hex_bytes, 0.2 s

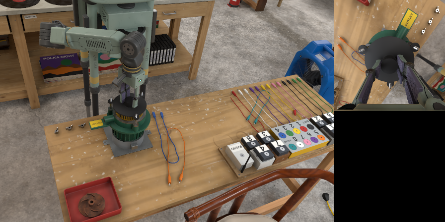R -42 778 862, 0 100 0, -79 0 62, 38. Base. Camera 998, 9 69 72, 99 -13 0

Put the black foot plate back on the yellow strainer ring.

80080080080080080086D800800800
